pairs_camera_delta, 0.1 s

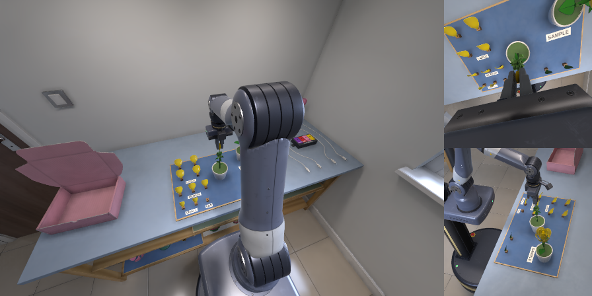R -12 -9 714, 0 70 71, 95 -23 23, 9. Base. Camera 751, 0 -71 -70

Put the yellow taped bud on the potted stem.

position x=+0 y=+3 z=+3 rotation rx=+0.1 ry=+0.0 rz=+0.0 grip=-1
